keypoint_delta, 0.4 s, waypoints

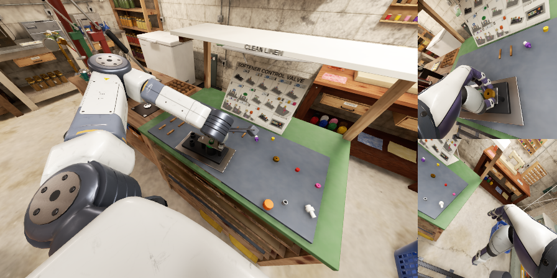R 421 208 -96, 0 100 0, 60 0 80, 96, tips 15 -12 123, 21 106 124, 4 106 125, -13 107 122, -28 104 102. L 52 438 385, 1 100 3, -13 3 -99, 18, tips 15 -29 124, 23 -62 125, 6 -63 125, -10 -43 56, -22 -41 51. Base. Head 37 47. Camera 1403, 0 73 68, 100 0 0

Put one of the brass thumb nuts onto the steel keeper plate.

R500500500 L498500500497500518509501482t502473490i498514494m500514494r500501500l500500500 B500500500 E500500
